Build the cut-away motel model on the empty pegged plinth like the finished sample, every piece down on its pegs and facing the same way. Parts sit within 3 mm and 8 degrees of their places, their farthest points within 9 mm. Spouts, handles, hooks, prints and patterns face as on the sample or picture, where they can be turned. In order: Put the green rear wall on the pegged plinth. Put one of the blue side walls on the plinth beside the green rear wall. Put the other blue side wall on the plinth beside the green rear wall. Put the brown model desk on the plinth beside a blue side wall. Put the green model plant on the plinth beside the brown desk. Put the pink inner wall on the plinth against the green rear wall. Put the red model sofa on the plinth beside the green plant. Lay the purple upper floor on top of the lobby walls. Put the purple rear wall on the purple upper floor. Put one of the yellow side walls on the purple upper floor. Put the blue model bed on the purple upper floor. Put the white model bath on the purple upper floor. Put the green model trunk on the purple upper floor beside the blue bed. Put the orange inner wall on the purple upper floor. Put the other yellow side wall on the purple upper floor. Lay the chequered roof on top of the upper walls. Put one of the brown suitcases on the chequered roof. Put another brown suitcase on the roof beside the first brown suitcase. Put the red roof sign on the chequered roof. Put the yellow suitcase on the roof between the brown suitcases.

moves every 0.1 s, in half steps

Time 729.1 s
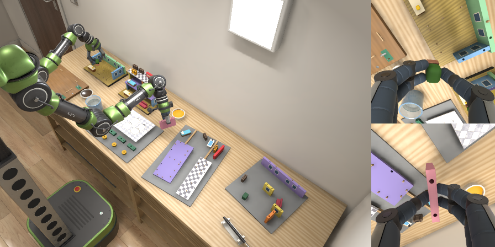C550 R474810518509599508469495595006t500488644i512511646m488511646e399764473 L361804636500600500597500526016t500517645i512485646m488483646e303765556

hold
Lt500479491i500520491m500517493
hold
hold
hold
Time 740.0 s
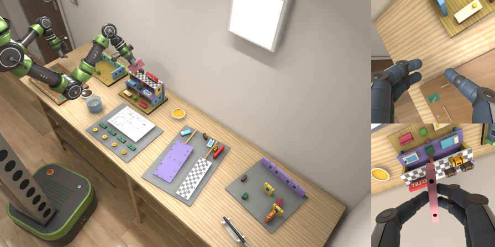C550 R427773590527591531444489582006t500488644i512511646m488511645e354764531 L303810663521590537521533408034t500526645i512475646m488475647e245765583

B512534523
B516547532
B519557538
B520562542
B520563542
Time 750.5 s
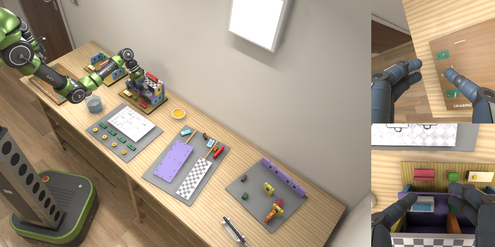C550 R431816581500600500417500556047t500467645i512531647m488531647e360768526 L269810658511590541543533416034t500526645i512475646m488475647e236765564

B465438500
B463436499
B463435500
B462434500
B461433500
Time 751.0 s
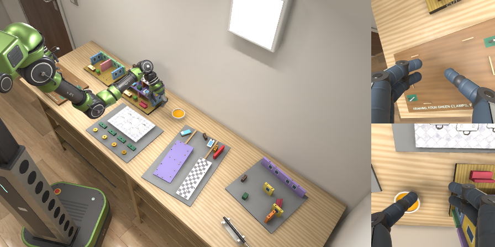C550 R462816554500600500417500556047t500467645i512531647m488531647e388768501 L300810630511590541543533416034t500526645i512475646m488475647e264765539

B460431499
B461431500
B461430500
B460430500
B459430500
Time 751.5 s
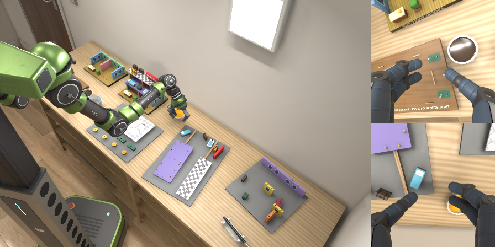C550 R493816526500600500417500556047t500467645i512531647m488531647e419768473 L330810603511590541543533416034t500526645i512475646m488475647e295765511

B460431500
B460431500
B461431500
B461432500
B462433500
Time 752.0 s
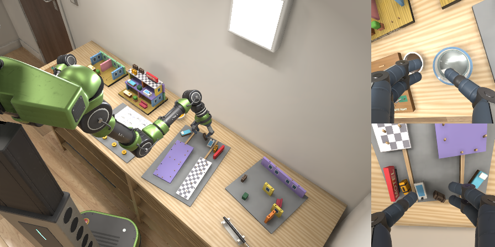C550 R523816499500600500417500556047t500467645i512531647m488531647e449768446 L361810575511590541543533416034t500526645i512475646m488475647e325765484

B462434499
B463435500
B464437500
B465439500
B466441499
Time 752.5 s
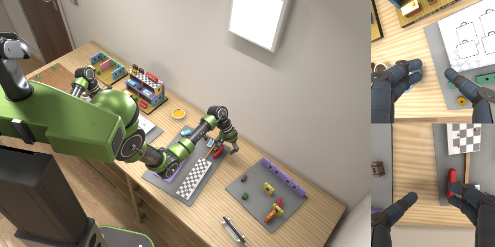C550 R552816473500600500417500556047t500467645i512531647m488531647e478768420 L389810550511590541543533416034t500526645i512475646m488475647e353765458

B467443500
B469445500
B470447500
B471450500
B473453500
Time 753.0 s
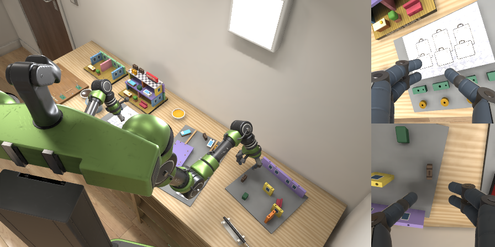C550 R576816452500600500417500556047t500467645i512531647m488531647e502768399 L413810528511590541543533416034t500526645i512475646m488475647e377765437

B475456500
B477459500
B478462500
B480465500
B482469500
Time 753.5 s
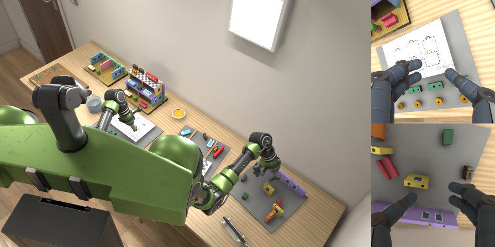C550 R593816436500600500417500556047t500467645i512531647m488531647e519768383 L431810512511590541543533416034t500526645i512475646m488475647e395765421

B484472500
B486476500
B488479500
B490483500
B493487500
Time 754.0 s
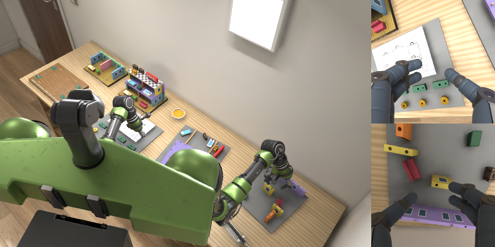C550 R604816426500600500417500556047t500467645i512531647m488531647e530768373 L441810503511590541543533416034t500526645i512475646m488475647e405765412

B495491500
B497495500
hold
hold
R500496490500494500500
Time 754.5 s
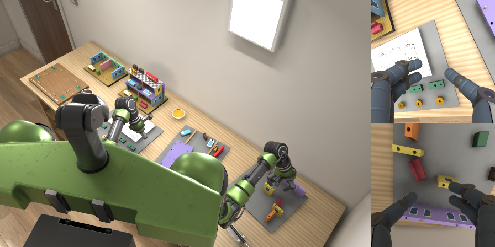C550 R606816424500600500417500556047t500467645i512531647m488531647e532768371 L443810501511590541543533416034t500526645i512475646m488475647e407765410

R506498478500486500500
R514506462500474500500
R520522452500468500500
R520550452500468498500
R516572462500474498500
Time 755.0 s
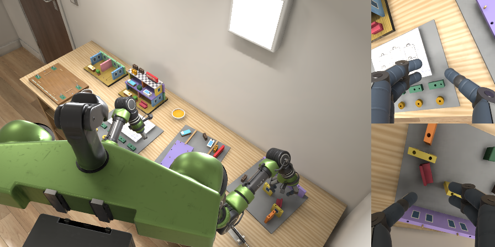C550 R609819418499600500409500542047t500467645i512531647m488531647e530770366 L443810501511590541543533416034t500526645i512475646m488475647e407765410

R508578476500484498500
R502564488
R498540496
hold
hold
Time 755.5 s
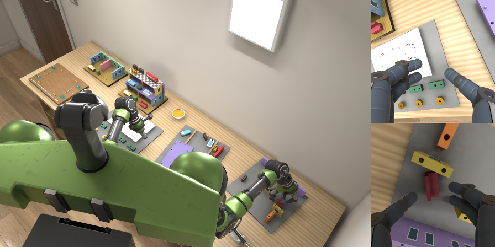C550 R610832415500600500406500535047t500467645i512531647m488531647e528771364 L443810501511590541543533416034t500526645i512475646m488475647e407765410

hold
hold
R498510498502498500500t500508500i500491500m500492500
R500522496t500512500i500488500m500488500
R500540496t500512500i500488500m500488500
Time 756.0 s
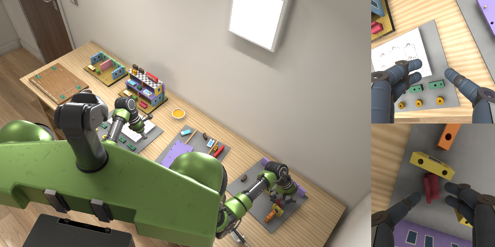C550 R610834415500600500406500534031t500475645i512523647m488524647e528771363 L443810501511590541543533416034t500526645i512475646m488475647e407765410

R500546498t500503500i500499500m500499500
R498540498500500500500t500508497i500493498m500493498
R498528498t500503500i500496500m500496500
R498514498t500507498i500494498m500494498
Rt500516493i500486495m500487495
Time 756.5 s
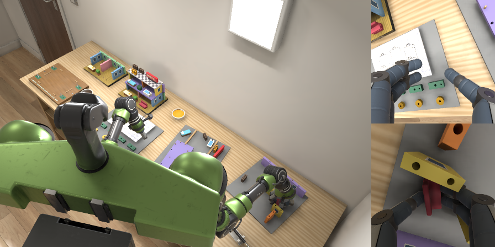C550 R610841415500600500406500534020t500481645i512518646m488518646e529771364 L443810501511590541543533416034t500526645i512475646m488475647e407765410

Rt500527486i500479491m500479491
Ri500479491
Rt500526487i500478491m500478491
Ri500477490
R498488498 L500500496502504502500t500509501i500491501m500491500
R498468498 L504500494504508504500t500517501i500483501m500482500
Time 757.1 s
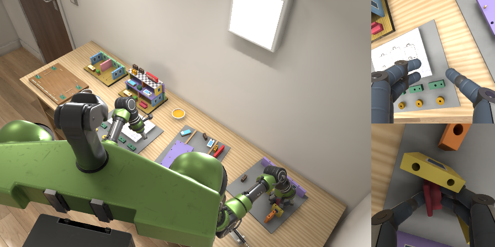C550 R610841414500600500406500534018t500483643i512518646m488518646e529771364 L443810501511590542542534416042t500531646i512471647m488471647e407765410

R498440500 L510500490508516506500t500524500i500476500m500475500
R498412500 L514500486512526510500t500526500i500473500m500473500
R492398506500494500500 L518500484516532512500t500526499i500473499m500474499
R480398516500486500500 L520498484520536514500
R466416530500474500500 L524498482520540514500
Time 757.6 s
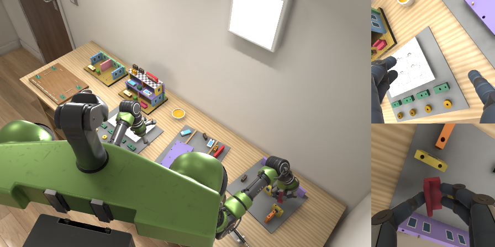C550 R609823416500600500405500530018t500483643i512518646m488518646e528771363 L447811498513587548521545413113t500566646i512435647m488436647e409767406

R454442542500464500500 L524500482518540516500
R448464550500458502500 L524500482516542518500i500499500
R444480552500456500500 L524500482516540518500m500499500
R444488554500456500500 L524500482516540518500
R442494552500454500500 L524500482514540518500
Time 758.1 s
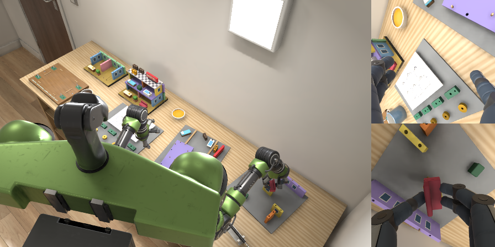C550 R599817426500600500400500503018t500483643i512518646m488518646e523773363 L452811495517583554492555417117t500567645i512433646m488434646e411769401

R442496552500454500500 L526498482512542520500
R440496550502454500500 L526498480512542520500
R442498550502456500500 L526498480510542522500
R440498550502456500500 L524498480510540522500
R440498550500456502500 L524498482508540522500
